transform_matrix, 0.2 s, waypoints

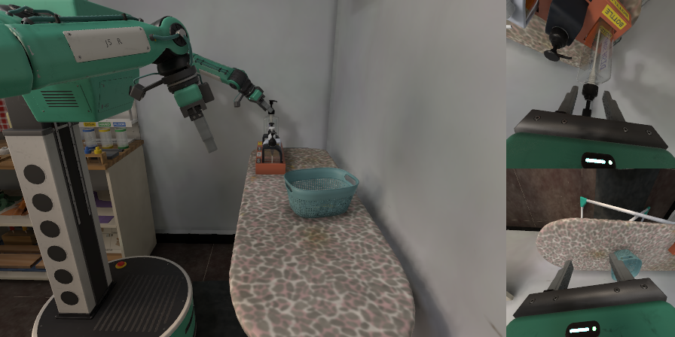R 461 -297 1005, 33 8 -94, -25 97 0, 71. L 594 558 934, 65 30 -69, -43 90 -2, 48. Base. Camera 579 -910 1170, -4 94 -35, 100 4 -1
right matrix: -0.912 -0.248 0.327 0.461 -0.234 0.969 0.083 -0.297 -0.338 -0.001 -0.941 1.005; gripper: 0.071
left matrix: -0.621 -0.433 0.654 0.594 -0.312 0.901 0.301 0.558 -0.720 -0.017 -0.694 0.934; gripper: 0.048
base: 0.000 0.000 0.000

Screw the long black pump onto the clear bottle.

right matrix: -0.912 -0.248 0.327 0.461 -0.233 0.969 0.085 -0.297 -0.338 0.001 -0.941 1.005
left matrix: -0.584 -0.538 0.608 0.584 -0.470 0.835 0.287 0.553 -0.662 -0.118 -0.740 0.959
